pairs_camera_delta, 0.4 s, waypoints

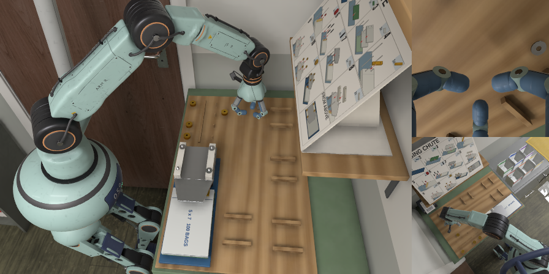R 158 -85 1206, 6 65 75, 98 -18 7, 27, tips 0 -22 132, 19 11 132, -19 11 133. Base. Camera 932, -6 -65 -76

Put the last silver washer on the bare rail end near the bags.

position x=+41 y=-31 z=+69 rotation rx=+0.7 ry=+4.1 rz=+4.3 thumb thumb_x=+0 thumb_y=+0 thumb_z=+0 index index_x=-1 index_y=-1 index_z=+0 middle middle_x=+0 middle_y=+0 middle_z=+0 | base forward=+0 left=+0 turn_left=+0.0
